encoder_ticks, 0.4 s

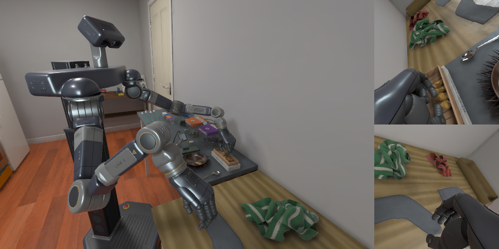R joints 58 52 -38 94 32 -96 10, 518 -432 170, -1 -1 -100, 96 -30 -1, 28, tips 15 26 124, 21 68 125, 4 69 125, -12 69 121, -28 71 110. L joints 23 64 -65 55 76 -62 -35, 636 88 48, -1 0 -100, -57 82 1, 6, tips 17 -31 107, 18 -62 108, 7 -43 72, -10 -40 65, -22 -40 58. Torso joints 566. Base. Camera 531 -767 559, -12 92 -37, 99 13 1
2712,2643,1616,3115,2409,959,2161,28,15,26,124,21,68,125,4,69,125,-12,69,121,-28,71,110,2310,2781,1305,2668,2911,1340,1650,6,17,-31,107,18,-62,108,7,-43,72,-10,-40,65,-22,-40,58,566,0,0,2048

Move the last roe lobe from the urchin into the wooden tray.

2712,2643,1616,3114,2409,960,2161,28,15,25,124,21,68,125,3,69,126,-13,70,122,-28,71,110,2396,2723,1223,2974,2626,1332,2210,9,17,-30,106,17,-64,108,7,-44,74,-10,-40,66,-21,-39,60,566,0,0,2048
